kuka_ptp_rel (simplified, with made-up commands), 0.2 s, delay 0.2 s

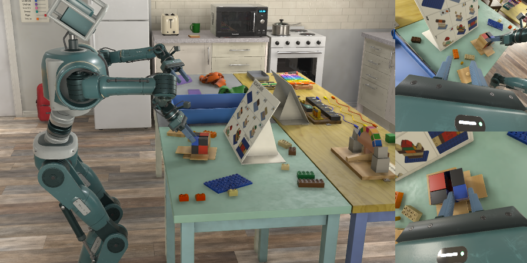R joints 94 21 -117 110 -135 81 119, 500 -95 83, 62 -19 -76, -31 -95 -1, 33. L joints 65 72 -58 95 -58 57 -48, 529 287 250, 42 -71 -56, -86 -51 0, 42. Torso joints 385. Base. Camera 82 -2049 797, 21 92 -32, 98 -22 1

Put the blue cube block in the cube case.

R: PTP_REL {A1 1.60, A2 -1.04, A3 1.91, A4 3.12, A5 2.30, A6 3.94, A7 1.25}
L: PTP_REL {A1 0.01, A2 -0.07, A3 -0.01, A4 -0.10, A5 -0.01, A6 0.04, A7 -0.02}
